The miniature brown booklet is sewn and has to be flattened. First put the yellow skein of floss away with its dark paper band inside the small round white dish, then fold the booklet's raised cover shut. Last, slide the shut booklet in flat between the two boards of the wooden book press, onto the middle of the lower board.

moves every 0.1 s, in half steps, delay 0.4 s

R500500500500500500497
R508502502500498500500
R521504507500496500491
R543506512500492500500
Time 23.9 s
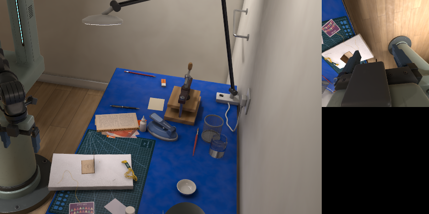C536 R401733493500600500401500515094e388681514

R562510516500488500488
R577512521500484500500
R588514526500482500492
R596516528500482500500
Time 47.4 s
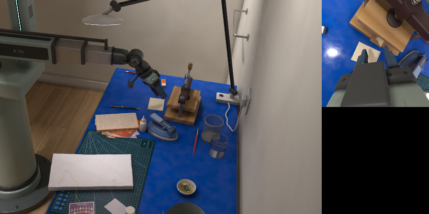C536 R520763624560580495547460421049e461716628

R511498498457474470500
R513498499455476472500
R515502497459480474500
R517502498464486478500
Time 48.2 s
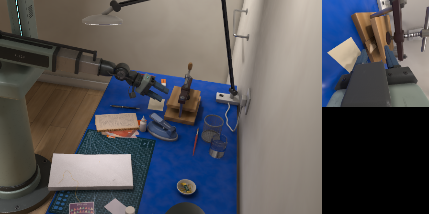C536 R524762623589545490542412479052e448734630

hold
hold
R502498498
R507498497
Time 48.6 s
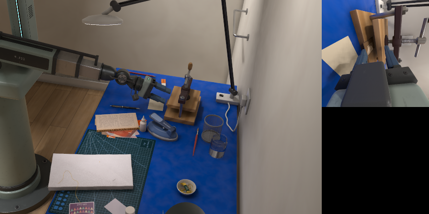C536 R527762623593534489534406496052e449739630

R511498496
R511498496
R511500498
R511500498
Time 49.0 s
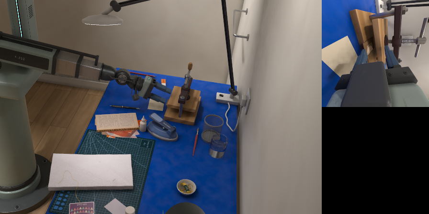C536 R528762623593534490534406496052e449739630

R511500498
R511500498
R511500498
R511500496
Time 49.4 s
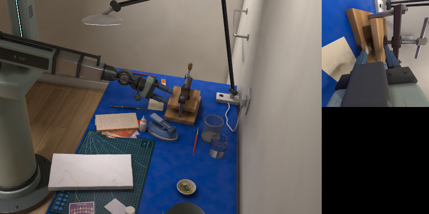C536 R530762622593534489534406496052e452738630

R511500496
R511500498
R511502498
R511502498
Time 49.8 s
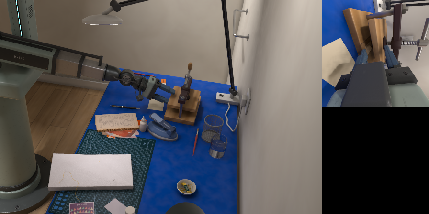C536 R532762622593534489534406496052e454738629

R511500498
R511500498
R511500496
R511500496
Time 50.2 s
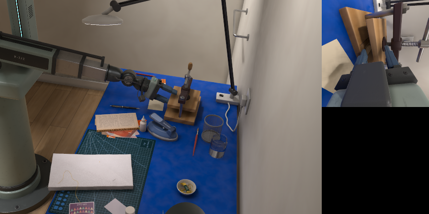C536 R535762621593534489534406496052e456738629

R511500498
R511500498
R509500498
hold
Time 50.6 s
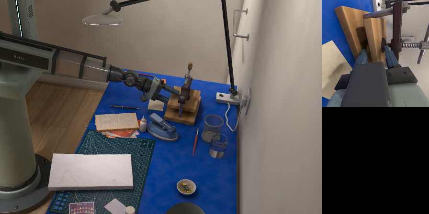C536 R537762621593534489534406496052e459739628

hold
hold
R487498501
R475496503500500500503
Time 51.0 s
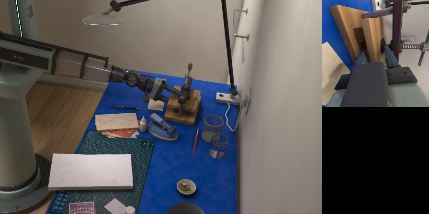C536 R539762620593534489534406496052e461739628

R458492503
R448490505500500500515
R443484506
R446478504500500500534
R450474503
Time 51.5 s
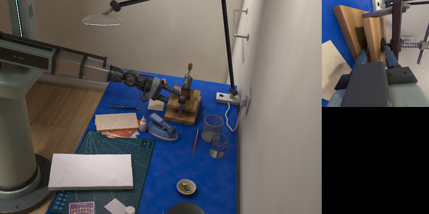C536 R537762620593534489534406496052e458738628

R454474504500500500524
R464478504
R477486501
R488492499
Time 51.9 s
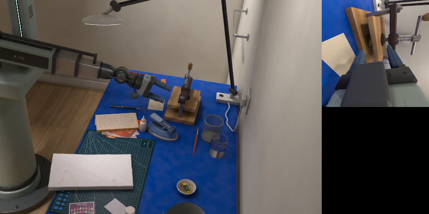C536 R525758621593534489534406496070e447735629

hold
hold
hold
hold
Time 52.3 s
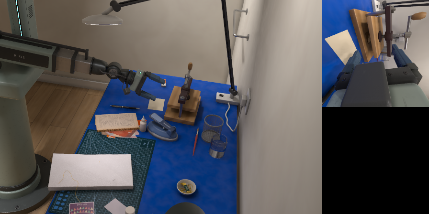C536 R517754622593534489534406496094e439731630

hold
hold
hold
hold
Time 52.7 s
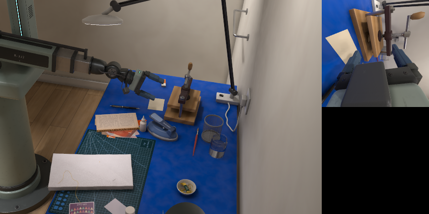C536 R517753622593534489534406496094e438731629

hold
hold
hold
hold
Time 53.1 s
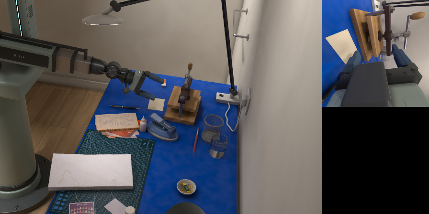C536 R517753622593534489534406496094e438731629

done
